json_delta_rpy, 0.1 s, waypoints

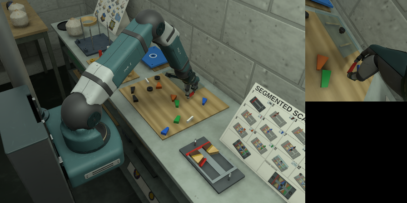R 654 223 69, 1 -3 -100, 93 37 0, 25, tips 15 19 124, 15 72 125, 7 45 63. Base. Camera -55 -600 939, 38 65 -65, 86 -52 -2

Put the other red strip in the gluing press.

{"arm": {"position": {"x": -29.5, "y": -43.3, "z": 22.9}, "rotation": {"roll": 0.2, "pitch": 0.0, "yaw": 0.8}, "grip": 0.10, "thumb": {"thumb_x": 0.1, "thumb_y": 8.3, "thumb_z": -1.2}, "index": {"index_x": 0.8, "index_y": -7.9, "index_z": -1.0}, "middle": {"middle_x": 0.0, "middle_y": 0.2, "middle_z": -0.7}}}
